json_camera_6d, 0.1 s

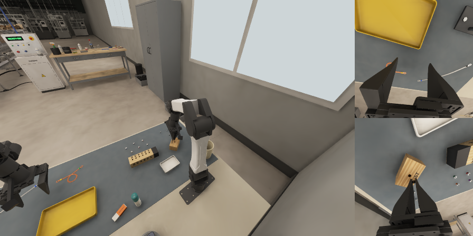R -24 136 780, -18 76 63, -89 14 -43, 8. L -572 322 482, 1 80 60, -81 35 -46, 75. Camera 658, 0 -78 -62
{"right": {"position": [-0.024, 0.136, 0.780], "rotation": [0.408, 0.638, -0.653, -0.894, 0.135, -0.426], "gripper": 0.008}, "left": {"position": [-0.572, 0.322, 0.482], "rotation": [0.582, 0.482, -0.655, -0.813, 0.351, -0.464], "gripper": 0.075}}

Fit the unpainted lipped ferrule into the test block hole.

{"right": {"position": [-0.023, 0.137, 0.780], "rotation": [0.408, 0.639, -0.652, -0.894, 0.135, -0.427], "gripper": 0.005}, "left": {"position": [-0.572, 0.322, 0.482], "rotation": [0.582, 0.482, -0.655, -0.813, 0.351, -0.464], "gripper": 0.075}}
